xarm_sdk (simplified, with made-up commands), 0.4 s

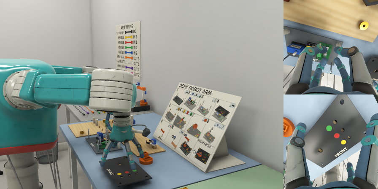R 319 -302 57, 1 0 -100, -100 1 -1, 126, tips 0 -73 123, 95 0 110, 0 72 124, -96 0 109. L 392 -50 79, -2 4 -100, 86 -51 -3, 27, tips 0 20 123, 20 0 123, 0 -20 123, -20 0 123. Base. Camera 5 -1112 450, 42 89 -19, 90 -43 -1
right.set_servo_cartesian([319.3, -301.8, 56.9, -179.7, 0.2, -90.7])
right.set_gripper_position(850)
right.move_thumb(0.0, -73.2, 123.1)
right.move_index(95.0, 0.0, 109.7)
right.move_middle(0.0, 72.2, 123.6)
right.move_ring(-96.0, 0.0, 108.8)
left.set_servo_cartesian([391.8, -49.9, 79.4, -178.0, -1.6, 59.1])
left.set_gripper_position(179)
left.move_thumb(0.0, 20.0, 123.1)
left.move_index(20.3, 0.0, 122.7)
left.move_middle(0.0, -20.0, 122.8)
left.move_ring(-20.3, 0.0, 123.3)
base.move(0.0, 0.0, 0.0)

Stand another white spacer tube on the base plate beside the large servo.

right.set_servo_cartesian([319.2, -301.5, 57.1, -179.7, 0.2, -90.7])
right.move_thumb(0.0, -73.1, 123.2)
right.move_index(96.6, 0.0, 108.1)
right.move_middle(0.0, 72.5, 123.5)
right.move_ring(-95.7, 0.0, 109.3)
left.set_servo_cartesian([394.5, 42.5, 82.7, -178.4, -1.0, 59.3])
left.set_gripper_position(180)
left.move_thumb(0.0, 20.1, 123.1)
left.move_index(20.5, 0.0, 122.6)
left.move_middle(0.0, -20.2, 122.8)
left.move_ring(-20.6, 0.0, 123.3)
